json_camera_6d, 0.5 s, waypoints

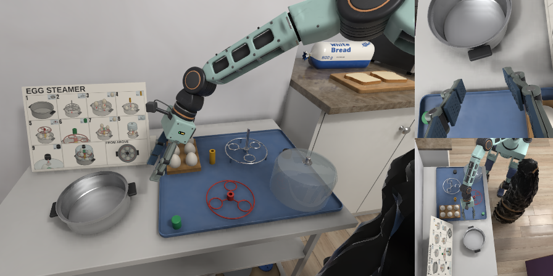R -156 85 638, -49 80 34, -33 -53 78, 64. Base. Camera 544, 0 -82 -57
{"arm": {"position": [-0.156, 0.085, 0.638], "rotation": [-0.804, -0.270, -0.529, -0.335, -0.530, 0.779], "gripper": 0.064}, "base": [0.000, 0.000, 0.000]}

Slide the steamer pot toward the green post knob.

{"arm": {"position": [-0.200, 0.121, 0.644], "rotation": [-0.790, -0.265, -0.553, -0.359, -0.532, 0.767], "gripper": 0.064}, "base": [0.000, 0.000, 0.000]}
